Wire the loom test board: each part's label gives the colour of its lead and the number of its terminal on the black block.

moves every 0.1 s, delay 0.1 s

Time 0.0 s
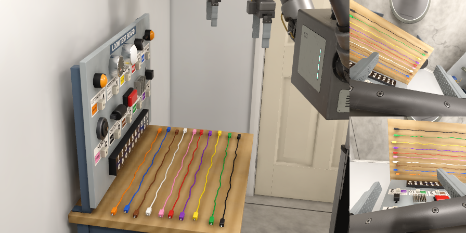C523 R536601707500600500509500400110e587528746 L567597619500600500509500400110e587521555

hold
B502500494
B506500480
R500500501 B512500461
B517499445
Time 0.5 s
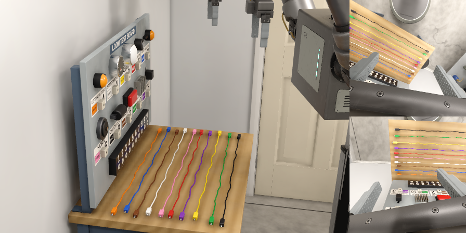C523 R538601711500600500504500400110e591528748 L565597622500600500504500400110e581521558

B519499436
B519499438
R501500501 B516499447
B512499462
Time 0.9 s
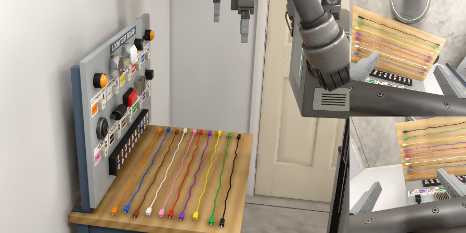C523 R545601731500600500485500401110e603528756 L554597638500600500485500401110e561521570

B506500481
hold
R500499497
hold
